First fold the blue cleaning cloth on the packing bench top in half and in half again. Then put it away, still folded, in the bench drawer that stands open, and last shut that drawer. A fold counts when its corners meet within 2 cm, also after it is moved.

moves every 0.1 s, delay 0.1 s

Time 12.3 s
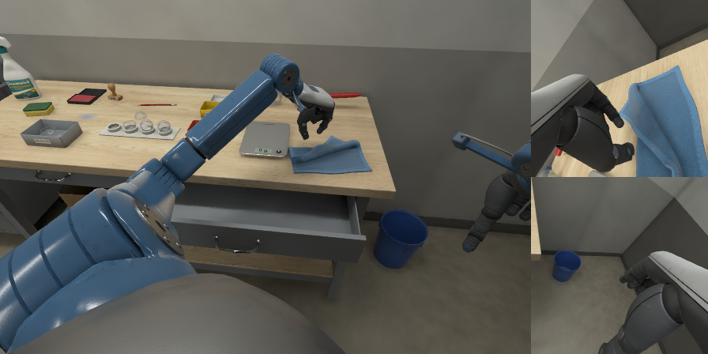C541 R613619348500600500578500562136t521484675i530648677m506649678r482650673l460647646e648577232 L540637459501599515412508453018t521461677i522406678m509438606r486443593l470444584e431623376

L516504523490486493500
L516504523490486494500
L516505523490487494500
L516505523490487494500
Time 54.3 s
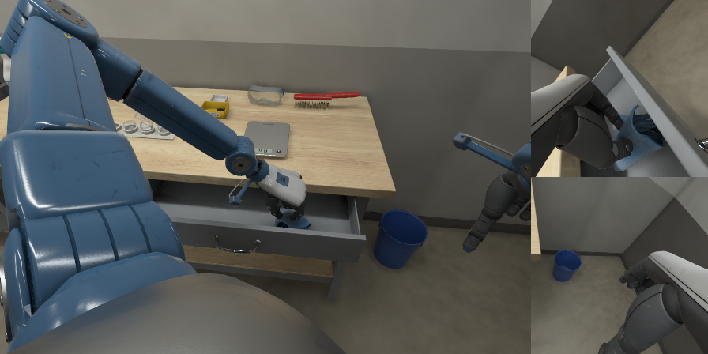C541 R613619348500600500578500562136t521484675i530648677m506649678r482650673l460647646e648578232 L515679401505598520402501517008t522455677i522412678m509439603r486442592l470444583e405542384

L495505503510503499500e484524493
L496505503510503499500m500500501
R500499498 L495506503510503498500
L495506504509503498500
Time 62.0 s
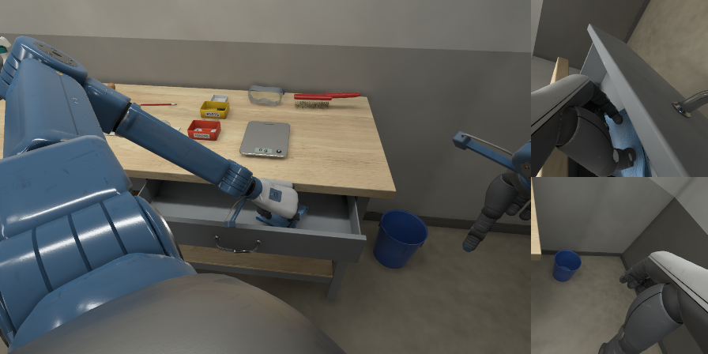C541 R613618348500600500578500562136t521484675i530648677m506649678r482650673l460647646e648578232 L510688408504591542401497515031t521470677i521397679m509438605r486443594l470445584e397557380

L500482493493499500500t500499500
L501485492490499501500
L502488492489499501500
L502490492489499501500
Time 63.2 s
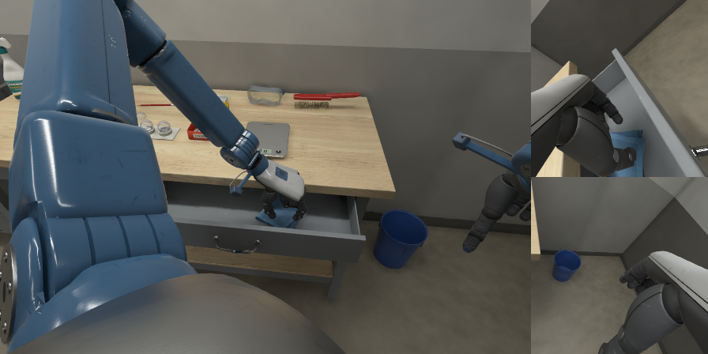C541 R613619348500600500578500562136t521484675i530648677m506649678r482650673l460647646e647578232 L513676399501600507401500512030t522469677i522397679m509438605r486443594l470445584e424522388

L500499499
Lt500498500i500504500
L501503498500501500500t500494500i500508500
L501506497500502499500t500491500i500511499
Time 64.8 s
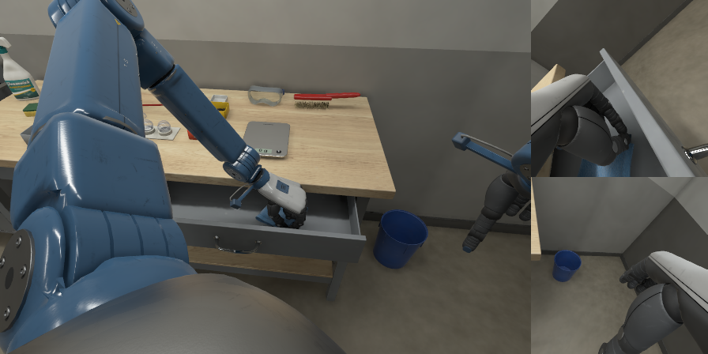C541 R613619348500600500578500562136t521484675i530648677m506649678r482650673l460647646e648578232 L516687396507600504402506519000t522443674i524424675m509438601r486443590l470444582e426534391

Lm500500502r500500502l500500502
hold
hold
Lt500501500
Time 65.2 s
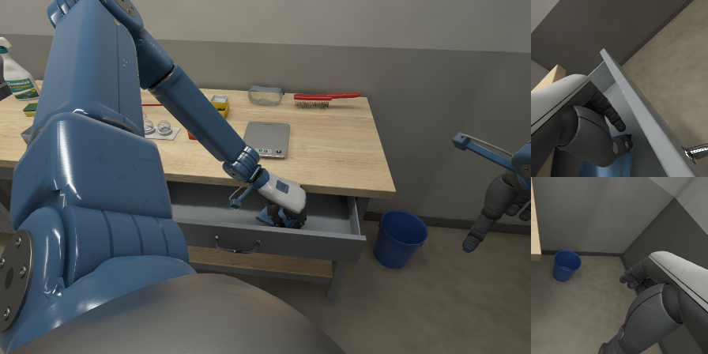C541 R613619348500600500578500562136t521484675i530648677m506649678r482650673l460647646e648578232 L516687396508600504402507519004t521452677i522415678m509438606r486443594l470445585e425534391

L500498499
hold
hold
L500499499
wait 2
L499502498
L499506498
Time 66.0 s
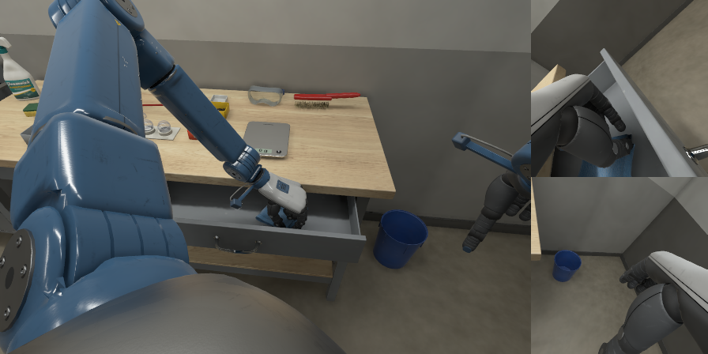C541 R613619348500600500578500562136t521484675i530648677m506649678r482650673l460647646e648578232 L517687396508600504402507519004t521452676i522415678m509438606r486443594l470445585e426535392

L499509498
L500508499500499500500
L500508498
L500507498
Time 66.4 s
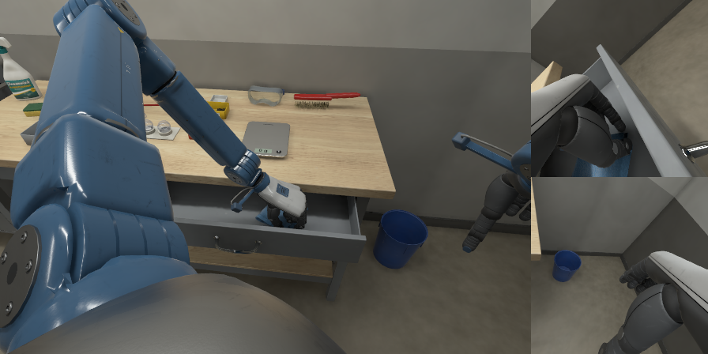C541 R613619348500600500578500562136t521484675i530648677m506649678r482650673l460647646e648578232 L517691396507600503402506518004t521452676i522415678m509438606r486443594l470445585e426538392

L499504498
hold
hold
Lt501501501
hold
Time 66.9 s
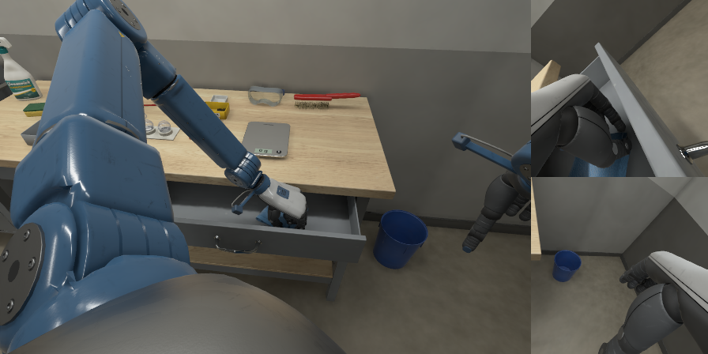C541 R613619348500600500578500562136t521484675i530648677m506649678r482650673l460647646e648578232 L517692396507600504402506518004t521452676i522415678m509438606r486443594l470445585e425540393

L499501499500499499500
L499501499500496497500
L499501498500494496500t501499500i500501500
L500501497500493496500t501494498i501503499m500500499r500500499l500500499
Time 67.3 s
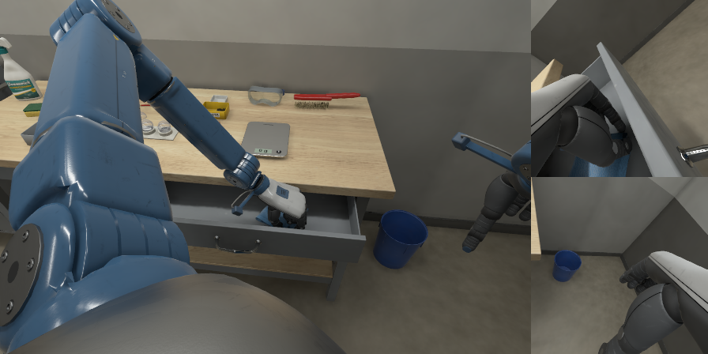C541 R613619348500600500578500562136t521484675i530648677m506649678r482650673l460647646e648578232 L517692396508600504401508515004t521452677i522415678m509438606r486443594l470445585e422542392

L501501497500492497500t502485496i502512497m500500496r500500496l500499497
L500501497500491497500t503475492i503522492m500501495l501500496
L500499497500491497500t504471489i505527488m500500495r500500496l501499496
L500498497500490497500t503475489i504524489m500500495r500500496l501499496
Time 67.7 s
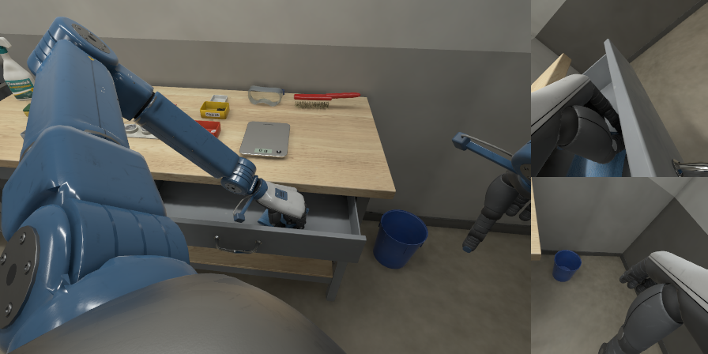C541 R613619348500600500578500562136t521484675i530648677m506649678r482650673l460647646e648578232 L518693396511599505401511503000t522439673i524426675m509439601r486443590l470444582e410552387

L500498497500489497500i502523489m500500496r500500496
L498498497500488497500m500500496r500499496l501499497e462548471
L498498497501489497500m500500496r500499496l500499497
L500497497501493498500t505478491i498523489m500500496r500499496l500499497
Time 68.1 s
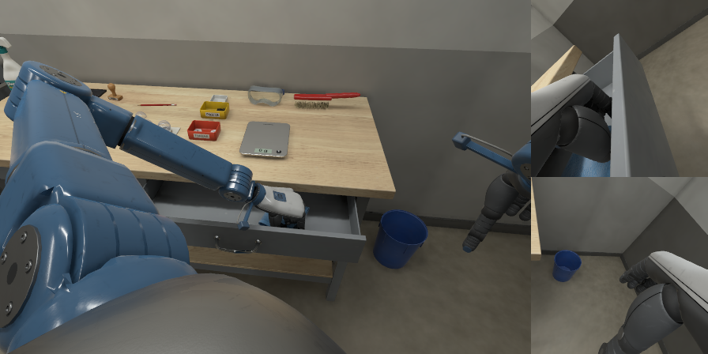C541 R613618348500600500578500562136t521484675i530648677m506649678r482650673l460647646e648578232 L519693395514599507402515486000t520437672i530426675m509438595r486442585l470442577e392573375

Lm500500496r499499496l500499497
Li501525488m500499496r499499497l500499497
Lt509476490r499499497
Lm500498498r500498498
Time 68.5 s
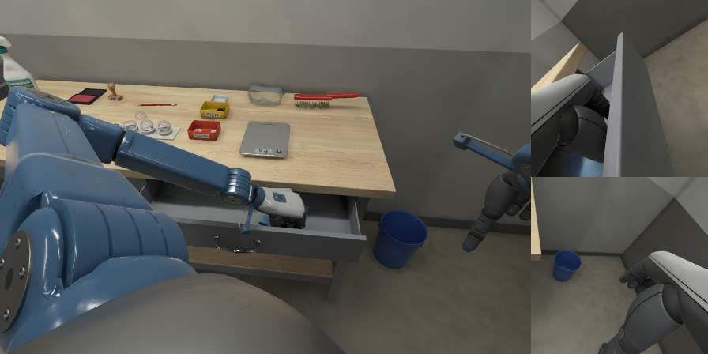C541 R613619348500600500578500562136t521484675i530648677m506649678r482650673l460647646e648578232 L519693395514599508402515484000t516437673i524425676m509437591r486441581l469441573e390576373

Li504526488
Lm500499499r500498499
hold
L498497498t508475489
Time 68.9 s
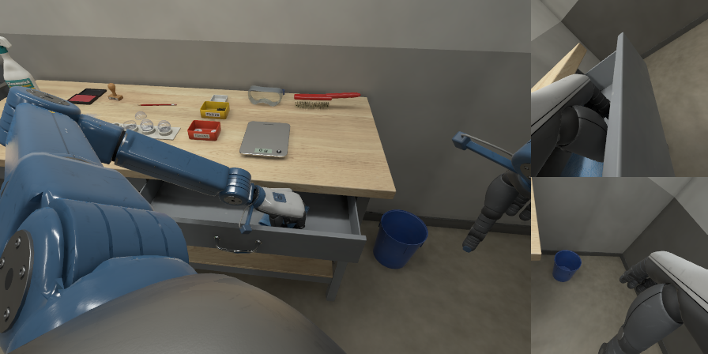C541 R613618348500600500578500562136t521484675i530648677m506649678r482650673l460647646e648578232 L519693395514599508402515484000t517437673i525426676m509436589r486439579l469441573e390576373

Li504527487
hold
L498498498
L498498498
hold
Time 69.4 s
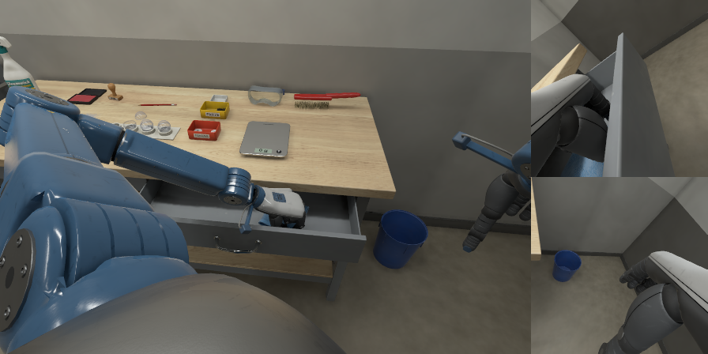C541 R613618348500600500578500562136t521484675i530648677m506649678r482650673l460647646e648578232 L519692395514599508402515484000t516437673i524426676m509436589r486439579l469441573e389576373

L499493498
L499487498
L499482498e497495498
L498481499e492498494
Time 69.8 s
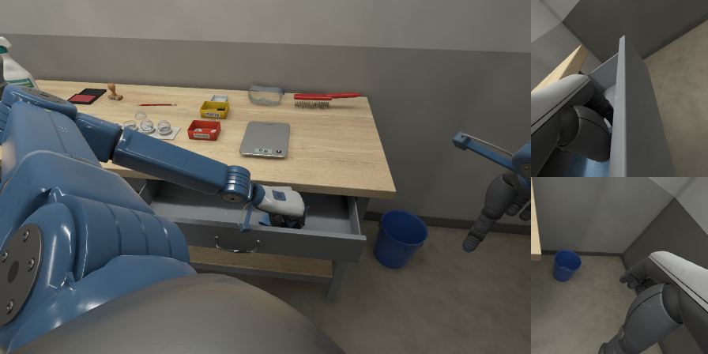C541 R613619348500600500578500562136t521484675i530648677m506649678r482650673l460647646e648578232 L518690395514599508402515484000t516437673i524426676m509436589r486439579l469441573e389575372

L497482500500502501500e497495498
L496483502500504503500e502490503
L495485504500507505500t506506503i499496502m500502517r500504515l501504512e504487506
L493486506500511506500t506503503i500498502e506488507
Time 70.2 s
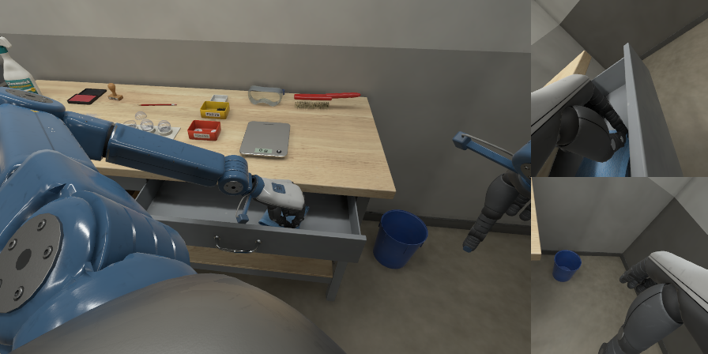C541 R613618348500600500578500562136t521484675i530648677m506649678r482650673l460647646e648578232 L517683396512599508402513488000t516437673i524426676m509436589r486439580l469441573e385574370

L491488507500513508500i500499502e508492508
L491488507499514509500t503499501i500503500r500500503e508496508
L492487506499513508500t502492498i501509497m500500499r500500499l500499499e509499508
L494491504499509505500t503479492i504522491m500500495r500500496l501499497
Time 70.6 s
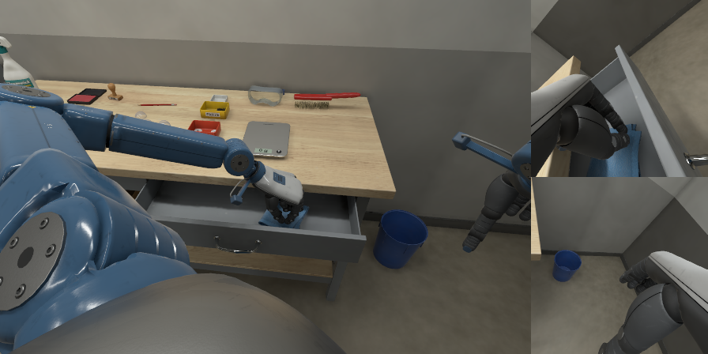C541 R613619348500600500578500562136t521484675i530648677m506649678r482650673l460647646e648578232 L513678399502600506400502508000t520441676i523424678m509438605r486443594l470445584e386573370

Lt503484495i503516494r500500496l502499496
L499499499t502493498i501507498m500500495r500500496l502499496
Lt501499499i499501499m500500496r500500496l501499496
Lt501499499m500500496r500500496l500500497
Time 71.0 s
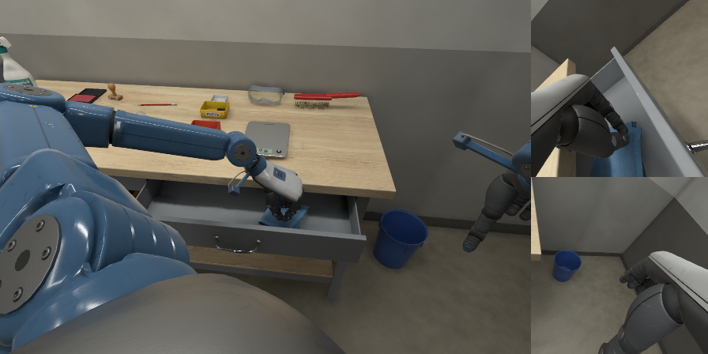C541 R613618348500600500578500562136t521484675i530648677m506649678r482650673l460647646e648578232 L512677399501600505401500512000t521441676i524425678m509438600r486443589l471443580e387573371

L500498499i500502499m500500496r500499496l499500497
Lt501498499l499499498
Lm500500499r499498499l500499500e502500502
Lm500500501
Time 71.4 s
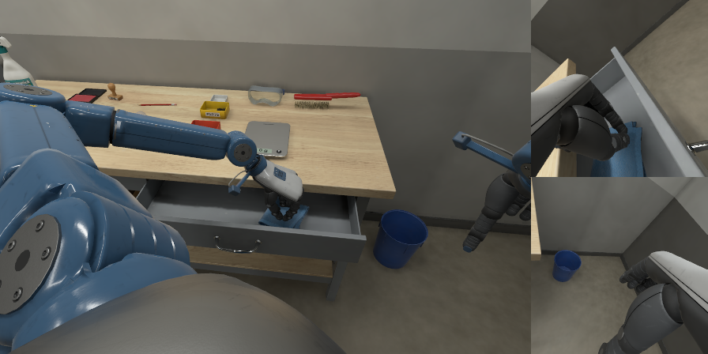C541 R613618348500600500578500562136t521484675i530648677m506649678r482650673l460647646e648578232 L512677399500600505401500511000t520442676i523424678m509438595r486442585l469442576e387573371

Lr500499501
Ll501501501
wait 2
L501499499
hold
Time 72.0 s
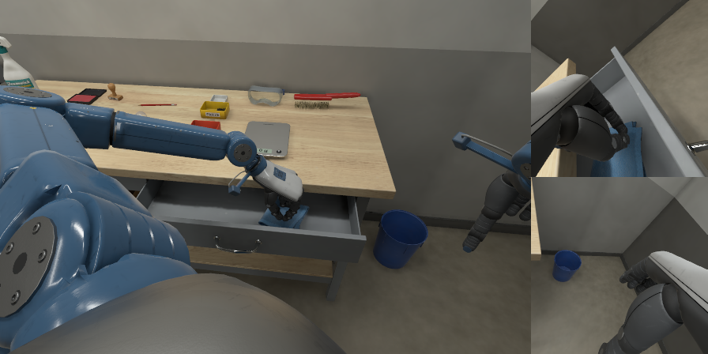C541 R613619348500600500578500562136t521484675i530648677m506649678r482650673l460647646e648578232 L512677400501600505401500511000t520442676i523424678m509438596r486441586l470443578e387574371

hold
hold
L498499500503502500500i501502500
L497501501506505499500t501505501i500495501m500500502r500501502l500500502e498504498
L496502502507506499500t501518501i499483501m500500503r500502504
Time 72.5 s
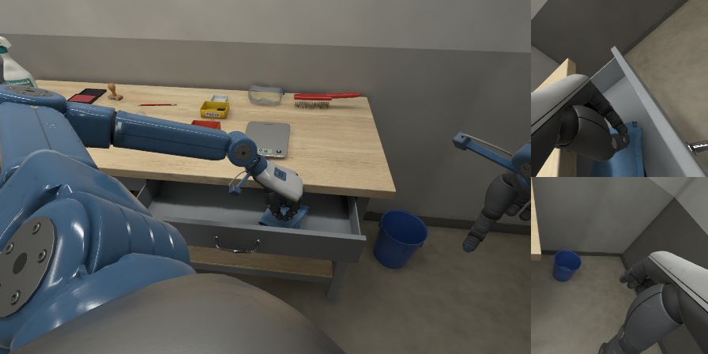C541 R613619348500600500578500562136t521484675i530648677m506649678r482650673l460647646e648578232 L512677400501600506401500512000t520442676i524424678m509438596r486441586l470443578e387573371

L496502502507506499500t501524501i498476501m500500508r500501507l500500504e497509496
L497501503507506499500t500521500i498478500m500500503e497508496
L497502503507506499500i499488499m500500503r500500503
L496501503508506499500i499496499m500500503r500500502l500501502e497509495
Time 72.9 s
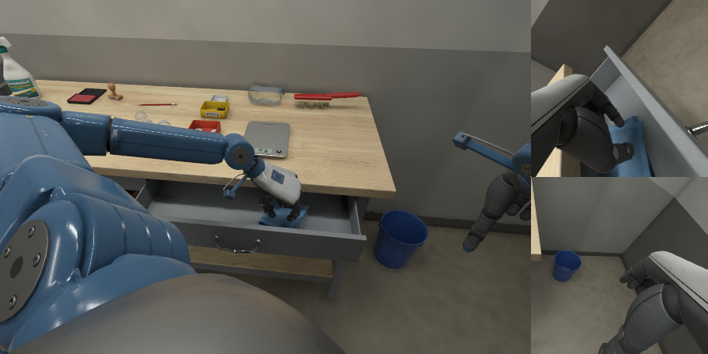C541 R613618348500600500578500562136t521484675i530648677m506649678r482650673l460647646e648578232 L511679402504598517402500522026t521466677i522399679m509438602r486443593l469443582e384579367

L496503502507505499500m500500503e496511494
L496502502507505499500e496513493
L497501503507506499500l501500501e497511494
L496502502507506499500t500499500
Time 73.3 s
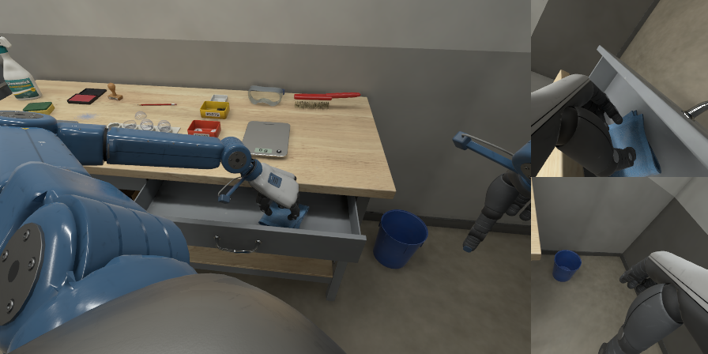C541 R613618348500600500578500562136t521484675i530648677m506649678r482650673l460647646e648578232 L510680404506597525404499528030t521469676i521397678m509438605r486443594l469444584e382583364

L497502502507505499500e498511494
L497501501
L499500500
L500504499
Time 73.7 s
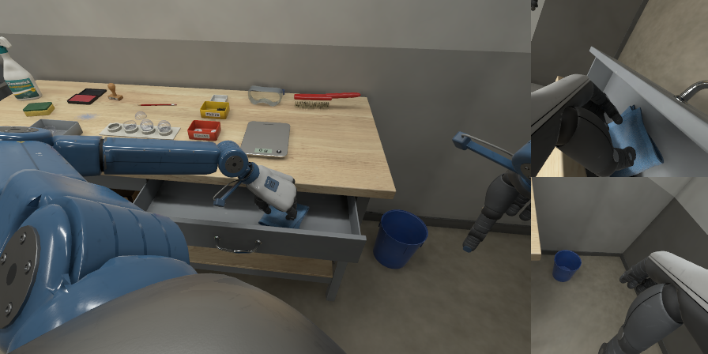C541 R613618348500600500578500562136t521484675i530648677m506649678r482650673l460647646e648578232 L509681406509594533406497535029t521468676i521397678m509438605r486443594l470444584e380588361

L500511498500501500500
L499514499
L499515499
L499515499
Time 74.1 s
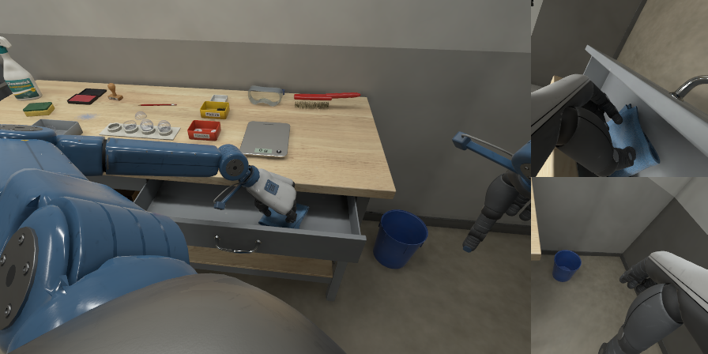C541 R613619348500600500578500562136t521484675i530648677m506649678r482650673l460647646e648578232 L509685406509594533407497536029t521468676i521397678m509438605r486443594l470444584e381587362

L500513498
L499508498i500501500
L499503498500499500500i500501500
L499502498500494500500i500501500
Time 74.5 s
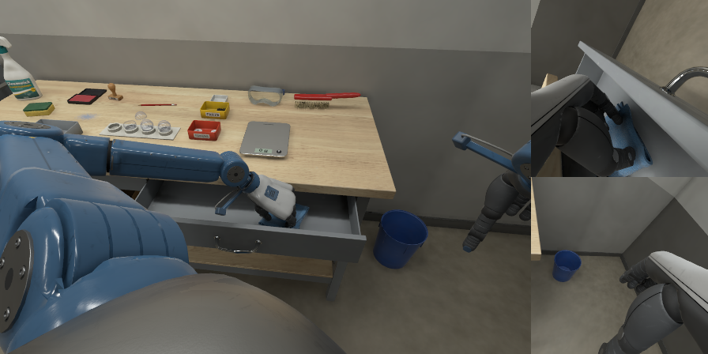C541 R613618348500600500578500562136t521484675i530648677m506649678r482650673l460647646e648578232 L509690406510594533407497536028t521468676i521398678m509438605r486443594l470444584e383587364

L500502498500489500500
L500502498500487500500i500502500
L499501498500486500500t502500500
L499502498500486500500
